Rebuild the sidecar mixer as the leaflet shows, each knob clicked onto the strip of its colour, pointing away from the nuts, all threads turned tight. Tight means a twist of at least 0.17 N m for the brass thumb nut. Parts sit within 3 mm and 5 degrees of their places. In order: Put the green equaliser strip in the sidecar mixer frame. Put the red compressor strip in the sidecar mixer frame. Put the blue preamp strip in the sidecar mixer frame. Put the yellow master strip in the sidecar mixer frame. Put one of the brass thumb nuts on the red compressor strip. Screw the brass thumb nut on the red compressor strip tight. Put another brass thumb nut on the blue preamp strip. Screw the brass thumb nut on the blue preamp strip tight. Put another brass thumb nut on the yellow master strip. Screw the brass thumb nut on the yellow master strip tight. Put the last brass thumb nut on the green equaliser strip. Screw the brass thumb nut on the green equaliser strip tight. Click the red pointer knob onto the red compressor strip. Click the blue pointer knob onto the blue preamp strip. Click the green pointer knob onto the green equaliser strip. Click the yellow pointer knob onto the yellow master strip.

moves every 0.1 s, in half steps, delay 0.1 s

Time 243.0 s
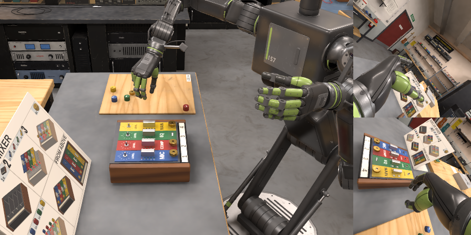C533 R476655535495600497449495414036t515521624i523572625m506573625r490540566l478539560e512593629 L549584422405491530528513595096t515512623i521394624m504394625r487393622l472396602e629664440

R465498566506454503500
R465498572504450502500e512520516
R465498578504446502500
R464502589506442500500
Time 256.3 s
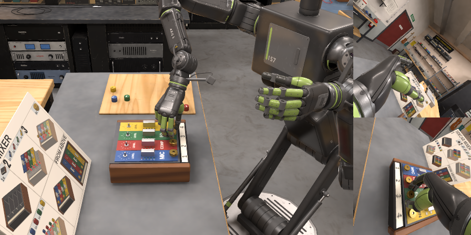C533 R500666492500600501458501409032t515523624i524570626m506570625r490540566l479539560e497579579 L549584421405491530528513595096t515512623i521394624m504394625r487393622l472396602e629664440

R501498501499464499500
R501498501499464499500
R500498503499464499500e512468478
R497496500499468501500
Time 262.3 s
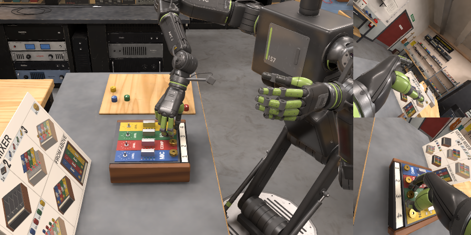C533 R500666493500600501459501409032t515523624i524570626m506570625r490540566l478539559e495586582 L549584421405491530528513595096t515512623i521394624m504394625r487393622l472396602e630664440

R499496499497446500500
R499496499499454501500e500500503
R500496500500458500500e491542519
R500498503499456499500e487566525
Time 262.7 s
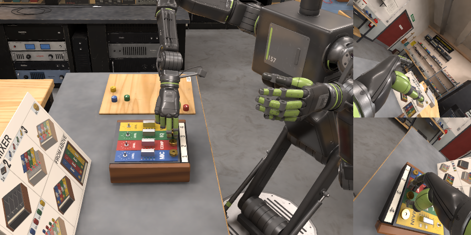C533 R500666492500600501498501400032t515523624i524570626m506570625r490540566l479539559e497581583 L549584421405491530528513595096t515512623i521394624m504394625r487393622l472396602e630664440

R500498503499450499500e489580524
R500498503499438501500e491598511
R501498501499428501500e496598490
R500498503500418500500t500504500i500494500m500496500e499574463
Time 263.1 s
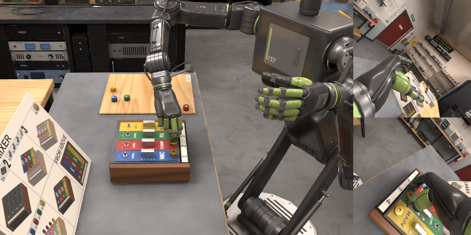C533 R500666492500600500545500411032t515523624i524570626m506570625r490540566l479539559e494603586 L549584421405491530528513595096t515512623i521394624m504394625r487393622l472396602e630664440

R501498501500402500500
R501498501499392501500t500504500i500494499m500496500
R500496500499388501500t500504500i500494499m500496500
R500496500500398500500t500504500i500494500m500496500e518500395
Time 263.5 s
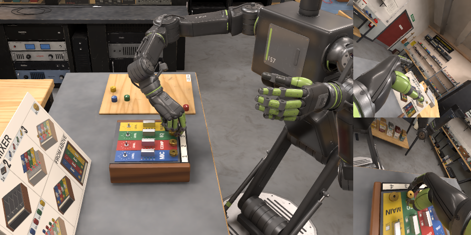C533 R500666493500600500595500468021t515528624i524564625m506565625r490540566l479539559e495611568 L549584421405491530528513595096t515512623i521394624m504394625r487393622l472396602e629664440

R501496501500422500500t500504500i499500500m500496500
R501496501500470503500t500499500i499501500m500495500
R500498503503538503500t499502499i499496499m501500500e493496534
R500498503503586503500t500508498i499493499m500499499r500500499l500500499
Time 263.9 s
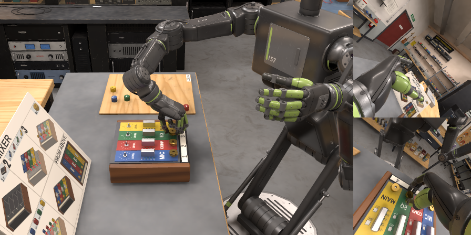C533 R500666492501600500600499496021t516527625i524564626m506562626r490540566l479539559e497610559 L549585421405491530528513595096t515512623i521394624m504394625r487393622l472396602e630664440

R501498504501602501500t501514497i499492498m500497498r500500497l501500497e485494597
R500498503500606500500t502514497i499493498m500495498
R501498501500608500500t503515496i499492498m500494498r500500497l501501497
R503498500499598501500t504514496r500500497l501501498e499452568 Le497500503
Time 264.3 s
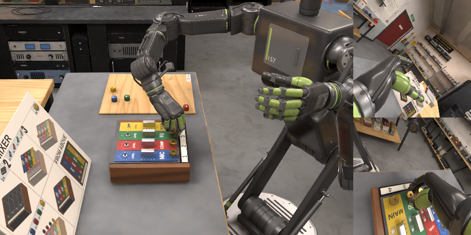C533 R500666493500600501569500428017t513530624i524561626m506563625r490540563l479539557e494609578 L549584422405491530528513595096t515512623i521394624m504394625r487393622l472396602e629664440

R503498500499580501500l500500498e501426537 Le497500503
R503500500500566500500t505515496r500500497l500500498e502420509
R503500500500560500500
R501500501501556501500i498492497r500501497l500501498e506442492
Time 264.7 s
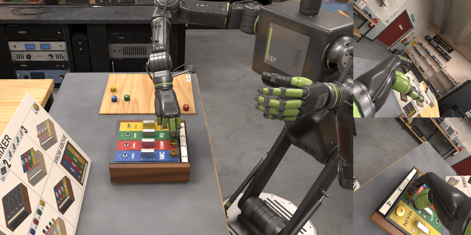C533 R500666492500600501518501402017t514529624i524561626m506562625r490540560l479540554e494596587 L549584421405491530528513595096t515512623i521394624m504394625r487393622l472396602e629664440

R504500502501554501500
R504500502500552500500
R503500503500552500500t505515496r500501498l500501499e499500493
R503500503501562501500
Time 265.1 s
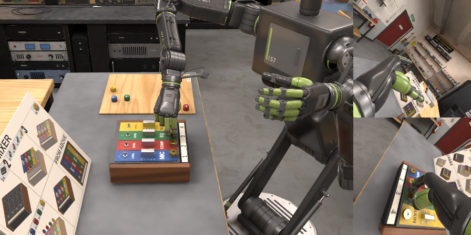C533 R500666492501600500473501404017t514530624i524561626m506562625r490541557l479541552e495587586 L549584421405491530528513595096t515512623i521394624m504394625r487393622l472396602e629664440

R504500502501576501500
R504500502501586501500r499501499l500500499e497516449
R501500501501596501500
R501500501501602501500e504512412
